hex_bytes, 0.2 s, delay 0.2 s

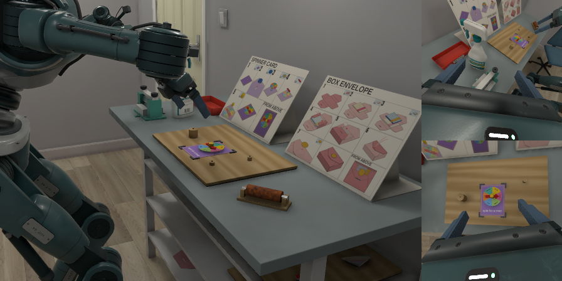R -48 310 1143, 45 82 34, 61 0 -79, 110. L -255 215 1591, 72 54 -44, -54 3 -84, 110. Base. Camera 456, 0 33 94, 100 -1 0

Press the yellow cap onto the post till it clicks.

done
